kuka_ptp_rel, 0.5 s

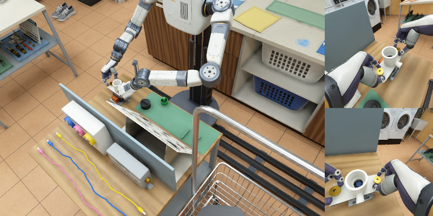R joints 16 26 -28 113 3 -79 78, 560 -174 81, 25 34 -90, 81 -58 1, 17, tips 15 25 125, 16 69 125, 7 45 63, -10 43 56, -22 42 51. L joints 62 25 -81 87 66 -42 36, 560 -50 83, -23 -35 -91, -85 53 0, 15, tips 16 -26 124, 16 -68 125, 7 -45 63, -10 -43 56, -22 -42 51. Torso joints 818. Base. Camera 1074 786 1146, -41 -45 -79, -65 75 -8

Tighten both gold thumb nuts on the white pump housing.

R: PTP_REL {A1 9.64, A2 14.04, A3 -4.98, A4 -11.87, A5 46.88, A6 20.47, A7 -46.11}
R: GRIP(17.6)
R: SET_thumb({thumb_x 0.4, thumb_y -1.3, thumb_z 0.0})
R: SET_index({index_x 0.1, index_y -1.3, index_z 0.5})
R: SET_middle({middle_x 0.0, middle_y -0.8, middle_z 10.2})
R: SET_ring({ring_x -0.1, ring_y -1.6, ring_z 7.2})
R: SET_little({little_x 0.2, little_y -1.7, little_z 5.2})
L: PTP_REL {A1 -11.56, A2 -6.65, A3 7.61, A4 10.95, A5 -44.69, A6 -30.35, A7 54.09}
L: GRIP(16.6)
L: SET_thumb({thumb_x 0.1, thumb_y 1.0, thumb_z -0.1})
L: SET_index({index_x 0.1, index_y -1.0, index_z 0.1})
L: SET_middle({middle_x 0.0, middle_y 1.3, middle_z 6.5})
L: SET_ring({ring_x 0.2, ring_y 2.6, ring_z 4.9})
L: SET_little({little_x 0.1, little_y 1.1, little_z 4.9})
